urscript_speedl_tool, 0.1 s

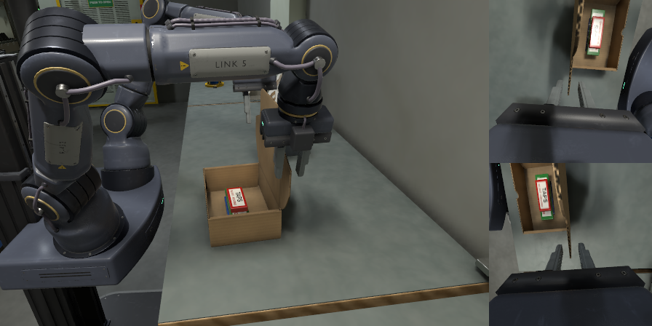R 74 274 535, -5 97 25, 99 1 16, 31. L 22 274 842, 2 97 -26, -99 -2 -15, 30. Base. Camera 462, -1 43 90, 100 3 0

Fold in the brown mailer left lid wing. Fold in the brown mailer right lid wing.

speedl(in_tool([0.000, 0.000, 0.000, 0.00, 0.00, 0.00]), a=5) # right
rq_move(184) # right
speedl(in_tool([0.000, 0.000, 0.000, 0.00, 0.00, 0.00]), a=5) # left
rq_move(185) # left
set_base([0.000, 0.000, 0.00])
